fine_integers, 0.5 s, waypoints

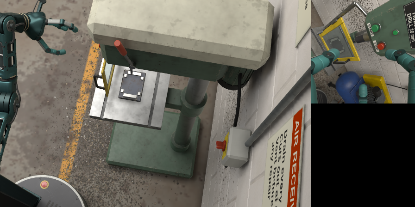R 2 628 1341, 75 33 -57, 63 -61 48, 95, tips 0 -58 153, 47 27 153, -47 27 153. Camera 595 87 2753, -13 31 -94, 89 46 3
162,62787,134062,23455,13354,14096,9466,0,-5788,15277,4722,2726,15269,-4719,2725,15269

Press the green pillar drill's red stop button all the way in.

1047,62750,133551,21622,12175,17858,8003,0,-5116,15276,3994,2337,15269,-3992,2336,15269
